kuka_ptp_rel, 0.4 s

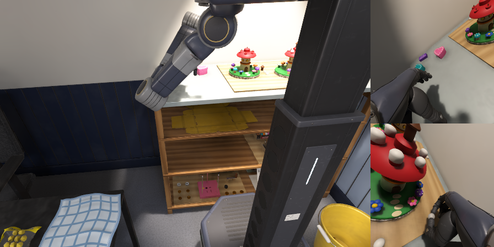R joints 55 74 -76 39 102 -69 -67, 596 -444 896, 0 0 -100, 74 67 0, 3, tips 18 33 106, 19 59 108, 7 44 69, -10 40 61, -21 39 56. L joints 71 46 -73 130 36 -98 32, 407 233 975, 0 0 -100, -100 0 0, 96, tips 15 12 123, 21 -106 124, 4 -106 125, -13 -107 122, -28 -104 102. Torso joints 585. Base. Camera -532 367 1303, 83 -8 -55, -11 -99 -3

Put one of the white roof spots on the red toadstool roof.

R: PTP_REL {A1 -8.91, A2 3.83, A3 1.86, A4 -0.94, A5 1.47, A6 -6.13, A7 -2.46}
R: GRIP(0.0)
R: SET_middle({middle_x 0.0, middle_y 0.1, middle_z -3.2})
R: SET_ring({ring_x 0.2, ring_y 0.8, ring_z -2.6})
R: SET_little({little_x -0.7, little_y 1.1, little_z -2.3})
L: PTP_REL {A1 -0.04, A2 0.01, A3 0.00, A4 0.08, A5 -0.03, A6 -0.06, A7 0.06}
